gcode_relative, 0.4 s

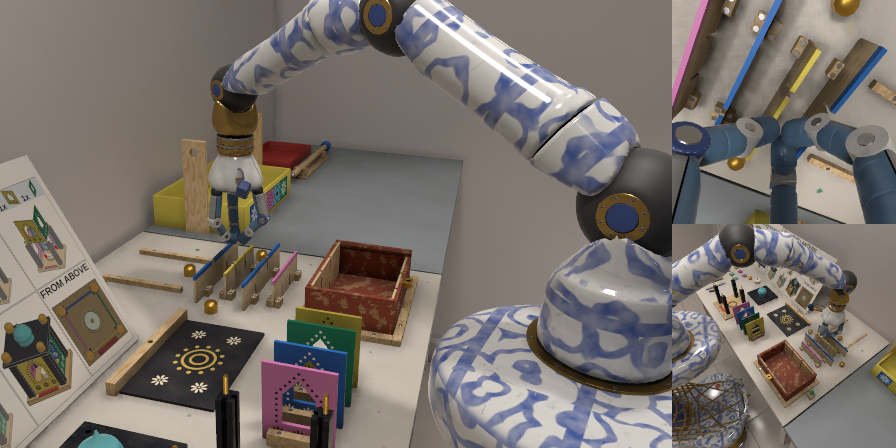R 651 -94 874, 1 0 -100, 96 29 1, 1, tips 0 -12 142, 6 3 142, -6 3 142. Base. Camera 38 641 1273, 46 -81 -36, -86 -51 4

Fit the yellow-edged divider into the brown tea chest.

G91 G1 X1.7 Y-4.7 Z-16.2 A0.0 B0.0 C0.0 S19.7
M100 (thumb) 0.0 -15.8 9.3
M100 (index) 22.2 12.4 14.8
M100 (middle) -22.2 12.4 14.8
